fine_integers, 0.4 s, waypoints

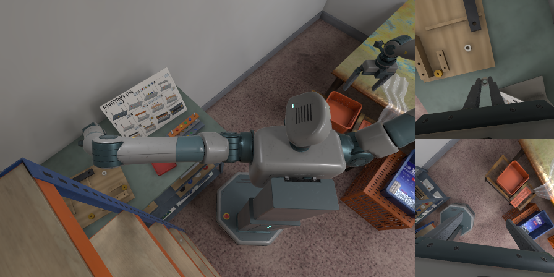R 452 -414 314, 0 0 -100, 0 -100 0, 128. L 158 847 93, -1 2 -100, 87 49 0, 21. Base. Camera -273 287 1253, 42 4 -91, 4 -100 -3
45207,-41376,31358,31404,-14,-27,12800,15829,84731,9264,-15784,-26947,-105,2145,0,0,0

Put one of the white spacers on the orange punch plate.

45210,-41355,31382,31428,-12,-31,12800,21804,70037,13537,-15739,-27119,-27,45,-16,16,3
